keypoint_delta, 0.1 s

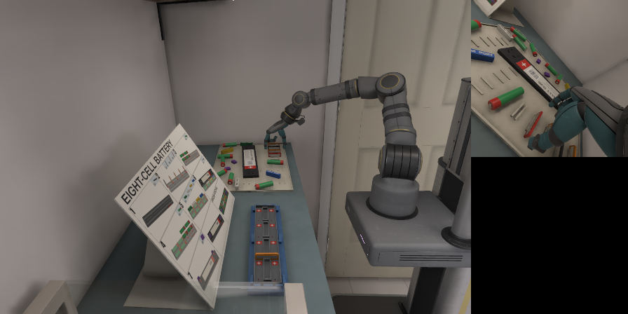R 135 479 1161, 0 100 -1, -100 0 7, 43, tips 13 2 105, 13 77 106, 5 36 62. Base. Camera 1389, -2 41 91, 100 6 0

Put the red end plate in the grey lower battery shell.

R500505500504500499495500499t500500500i500501500m500501500
